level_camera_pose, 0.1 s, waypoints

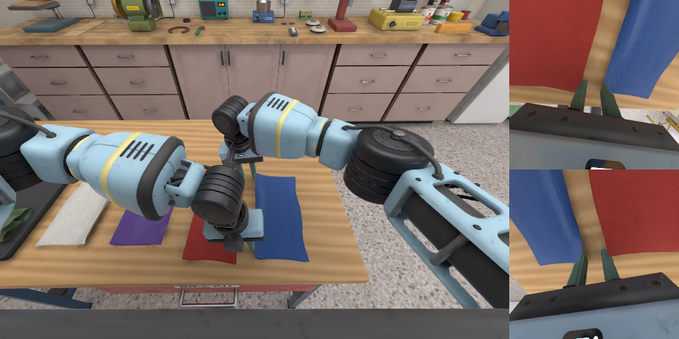R -20 461 384, 15 99 -1, -99 15 0, 26. L -25 461 172, 14 99 0, 99 -14 -1, 25. Base. Head 0 49. Camera 1356, 0 75 66, 100 0 0
R495615346515599499401515500026 L494615293514599500599486499025 B500500500 E500500

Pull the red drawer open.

R495610346514599499401514501026 L493610293513599500599487499025 B501500500
